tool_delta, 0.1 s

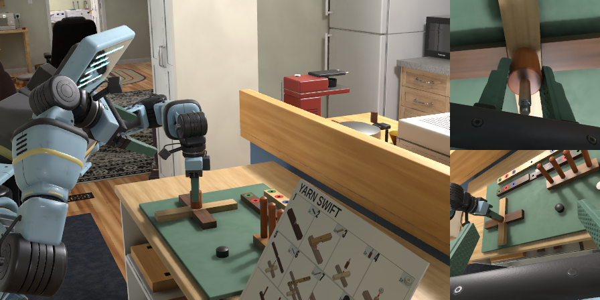R -188 316 1231, 64 50 59, 43 41 -80, 110. L -104 612 1653, 0 100 0, -3 0 100, 33. Base. Camera 682, -1 28 96, 100 3 0

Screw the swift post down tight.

R500500501 L500500504500500502494 B500500500
